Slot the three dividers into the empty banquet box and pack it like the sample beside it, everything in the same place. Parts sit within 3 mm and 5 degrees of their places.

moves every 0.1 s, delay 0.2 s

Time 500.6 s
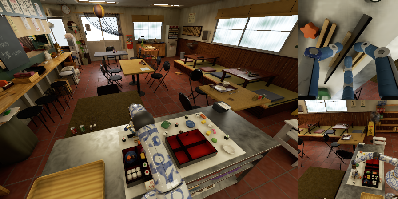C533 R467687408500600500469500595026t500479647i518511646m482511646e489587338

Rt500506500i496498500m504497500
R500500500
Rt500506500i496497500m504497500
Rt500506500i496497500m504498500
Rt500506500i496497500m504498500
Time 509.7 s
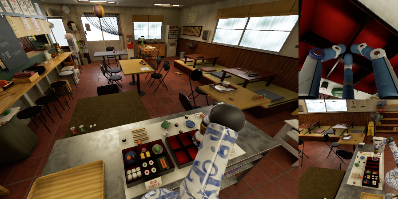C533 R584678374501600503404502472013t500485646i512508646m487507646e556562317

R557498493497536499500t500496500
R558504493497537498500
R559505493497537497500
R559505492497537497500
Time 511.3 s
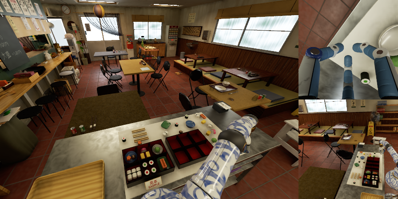C533 R646681366505599488455513589022t500481646i516509646m483509646e581601324

R472503514500485499500
R469504516500483499500
R471503515500484500500
R478502511500488500500
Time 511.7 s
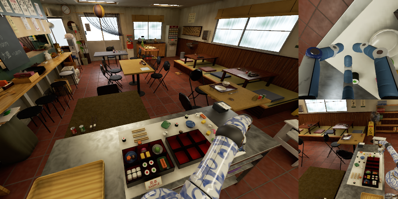C533 R638682371507599490441512580022t500481646i516509646m483509646e574592327

R488501506500493500500
R496500502
hold
hold
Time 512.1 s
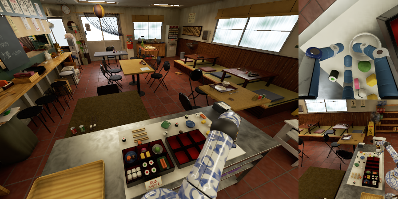C533 R630683374509599491430513570022t500481646i516510646m483509646e570589328

R495509498
R490517496501499500500
R492518497
R496513499500499500500
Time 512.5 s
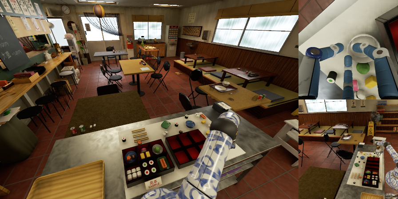C533 R628687374509599492430512570022t500481646i516510646m483509646e569588329

R498508500
hold
hold
Rt500502500i499499500m502499500
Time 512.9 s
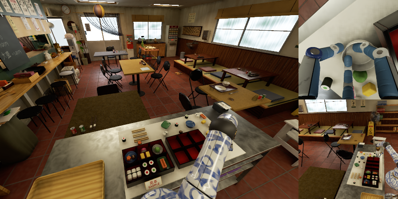C533 R627691374509599492429512569022t500481646i516509646m483509646e569589329

Rt500504500i497498500m504498500
Rt500504500
Rt500504500i496498500m504498500
Rt500505500i496498500m504498500
Rt500499500i496498500m504498500
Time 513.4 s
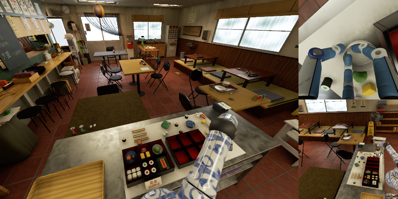C533 R627691374509599492429512569015t500484646i514508646m486508646e569589329

Rt500499500i496497500m504497500
Ri496497500m504497500
Ri496497500m504497500
Ri496497500m505497500
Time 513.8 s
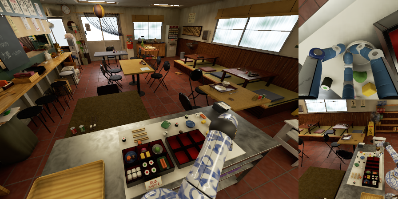C533 R627691374509599492429512569010t500484647i509506647m491506647e569589329

Rt500501499m503498499
Rt500506498i494496496m506496496
Rt500511495i488493491m512493491
Rt500515493i484491488m516491488
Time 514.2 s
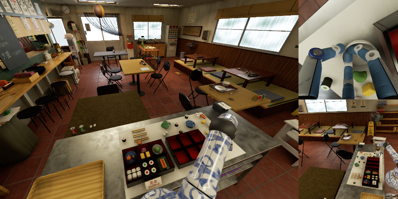C533 R627691374509599492429512569005t500484647i507504647m494504647e569589329

Rm515491489
hold
hold
hold
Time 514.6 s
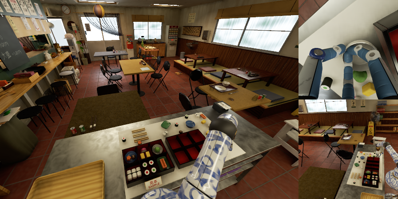C533 R627690374509599492429512569002t500486646i506504646m495503646e570589329

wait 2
R500491500
R500481500
R500467499
R498456500500502500500
R488453506500511501500
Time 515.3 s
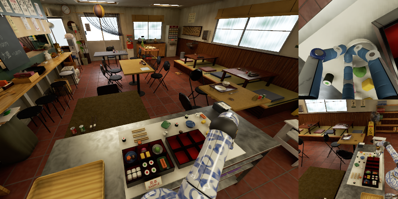C533 R627683373509599492429512569000t500488645i506503646m495503646e568585328

R475459512500521502500
R463474517499531502500
R455488520499538502500
R452496522498541501500
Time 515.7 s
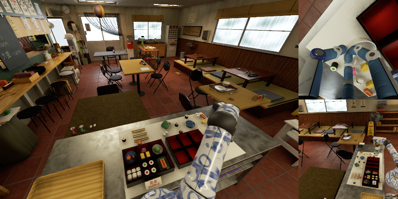C533 R620667377506599491445511583000t500488645i506503646m495503646e564578327

R452499521497540501500
R454500520497539501500
R458500519496536500500
R466499516496530500500
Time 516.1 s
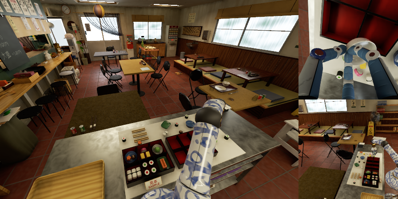C533 R597665387497599486508515599000t500488645i506503646m495503646e551578334

R474500512497522500500e486507509
R486500506499512500500
hold
hold
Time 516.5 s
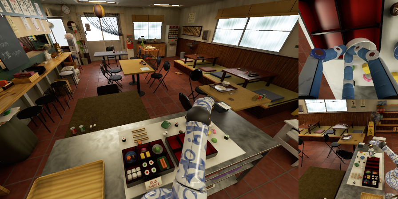C533 R585665392493598483539519590000t500488645i506503646m495503646e545581338

hold
R500508500
R501518500
R501525500
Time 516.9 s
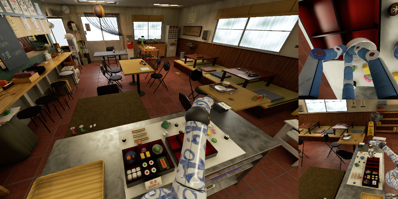C533 R585667392492598483540519590000t500488645i506503646m495503646e545581338

R501527500
R501528500
R501527500
R500524500
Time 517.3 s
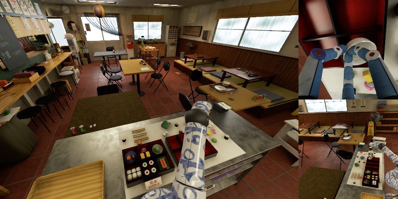C533 R586678392492598483540519590000t500488645i506503646m495503646e547587341

R500519500
R500514500
R501509500
R500505500500500501500
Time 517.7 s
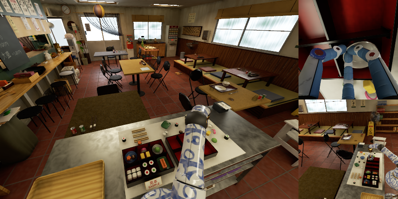C533 R586686392492598483540519590001t500487646i506503646m495503645e548590342

hold
Rt500509495i490495493m509495493
Rt500503498i500500498m499500498
Rt500499500i507504501m492504501
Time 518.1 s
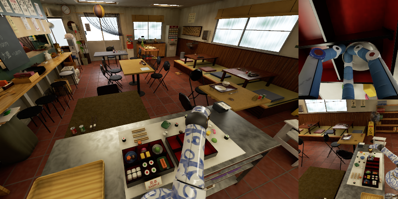C533 R586688392492598483540519590002t500486646i506503646m495503645e548592342

Rt500498501i508505502m492504502
hold
Rt500499500m496502501
R500500500i501501500
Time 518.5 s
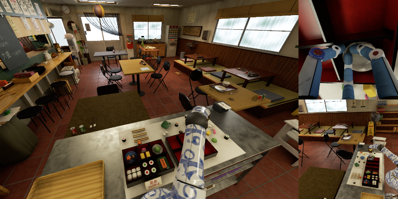C533 R586688392491598483540519590012t500485647i512507646m489507646e548592342

hold
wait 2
R500486500
R504474500500503499500
R521471501502514496500
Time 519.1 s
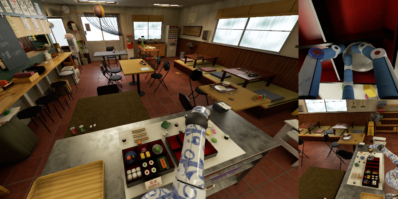C533 R586688392491598483540519590016t500484647i513508647m486508646e548592342

R540476502504525494500t500497500i503501500m498501500
R553486503505533493500t500492500i508504500m493504500
R557495504505536493500t500487500i512507500m488507500
R557501504506537494500t500488500i511506500m489507500
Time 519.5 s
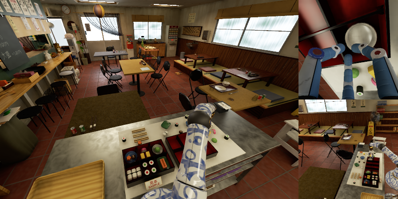C533 R595677392494599487557514581017t500483647i514508647m486508646e551589340

R554504504507534494500
R539511503505524496500m496502500
R521517502503514498500
R509513501502506499500
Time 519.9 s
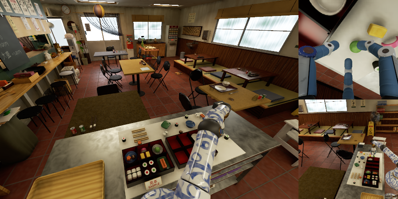C533 R620677395499600498593502537044t500470647i526515647m474515646e567605337

hold
hold
hold
R501513501
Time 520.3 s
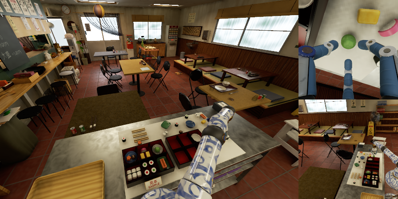C533 R624681395500600500596500530046t500469647i527515647m473515647e569608336

R501525501500498500500
R501526501
R501518500
R501509500501499499500
